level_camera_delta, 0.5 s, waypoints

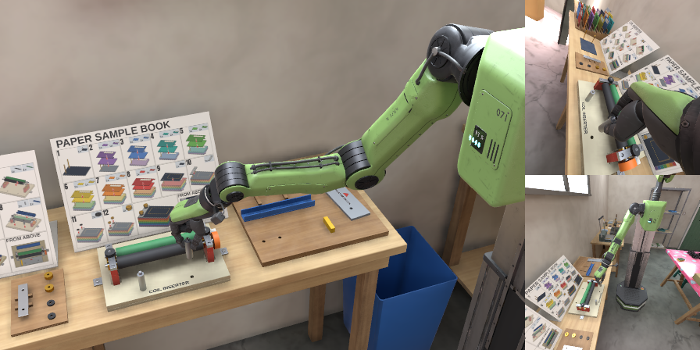R -184 915 1008, -3 100 2, -96 -4 29, 3, tips 17 34 124, 17 58 126, 7 45 63, -10 43 55. Base. Camera 1052, -1 58 81, 100 1 0

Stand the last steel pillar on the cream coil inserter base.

R498559509501492501497t505529486i505472486m500500500r500500500 B500500500
